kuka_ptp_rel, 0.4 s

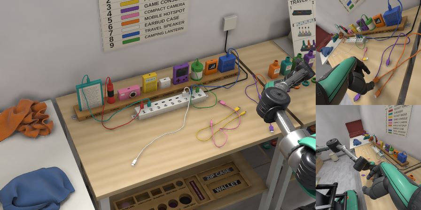R joints 93 50 -63 63 135 -100 -14, 518 -235 268, -61 43 -67, 57 82 0, 12, tips 15 28 124, 15 66 125, 6 43 74, -10 40 66, -21 39 60. L joints 102 -5 -103 61 66 -98 121, 584 -39 61, 0 0 -100, -58 -82 0, 14, tips 15 -27 124, 15 -67 125, 6 -43 74, -10 -40 66, -22 -39 60. Torso joints 199. Base. Camera -503 993 1324, 67 -31 -67, -41 -91 1

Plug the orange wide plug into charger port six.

R: PTP_REL {A1 -0.06, A2 -0.04, A3 -0.03, A4 -0.04, A5 -0.02, A6 0.03, A7 -0.04}
R: GRIP(11.6)
L: PTP_REL {A1 -7.21, A2 -4.21, A3 4.75, A4 -9.56, A5 -8.92, A6 0.95, A7 -4.23}
L: GRIP(13.9)
